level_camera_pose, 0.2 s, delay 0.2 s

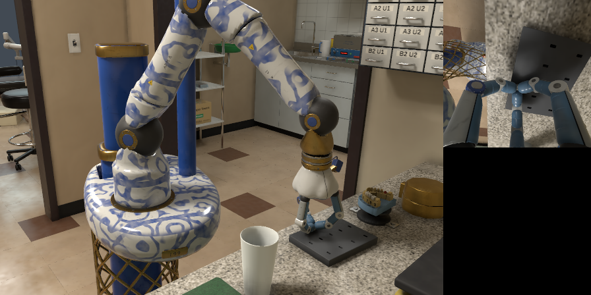R 202 443 767, 6 100 6, 30 4 -95, 4, tips 0 -10 133, 9 6 133, -9 5 133. Base. Camera 463, 0 32 95, 100 -1 0
R551611442506600506530504405004t500500500i500500500m500500500 B500500500

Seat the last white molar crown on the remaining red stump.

R551607442506600506530504405000t500503499i497498498m503498498
